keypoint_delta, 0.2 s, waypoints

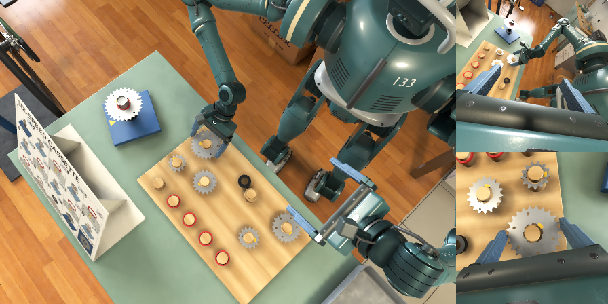R -53 1038 384, -38 83 -40, -75 -2 67, 97. L 174 635 147, -49 53 70, 66 -30 69, 110. Base. Camera 1084, 2 95 32, 100 -2 0

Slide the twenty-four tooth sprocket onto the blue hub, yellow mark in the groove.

R499484500493500507509500492 L500500500
